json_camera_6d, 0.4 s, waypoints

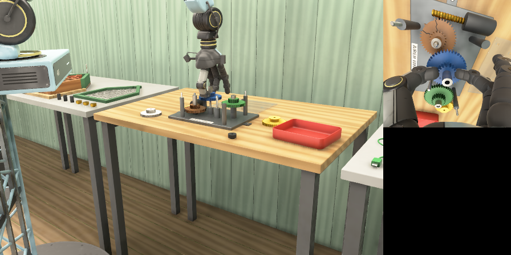R 71 -126 1370, 5 94 33, 48 -32 82, 29, tips 0 -28 158, 30 102 173, 0 25 160, -30 96 176. Base. Camera 387, -3 -95 -30
{"arm": {"position": [0.071, -0.126, 1.370], "rotation": [-0.877, -0.116, 0.466, 0.477, -0.316, 0.820], "gripper": 0.029, "thumb": [0.000, -0.028, 0.158], "index": [0.030, 0.102, 0.173], "middle": [0.000, 0.025, 0.160], "ring": [-0.030, 0.096, 0.176]}, "base": [0.000, 0.000, 0.000]}

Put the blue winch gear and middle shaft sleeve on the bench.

{"arm": {"position": [0.060, -0.190, 1.362], "rotation": [-0.873, -0.117, 0.473, 0.484, -0.317, 0.816], "gripper": 0.014, "thumb": [0.000, -0.024, 0.155], "index": [0.030, 0.094, 0.176], "middle": [0.000, 0.018, 0.157], "ring": [-0.030, 0.095, 0.176]}, "base": [0.000, 0.000, 0.000]}
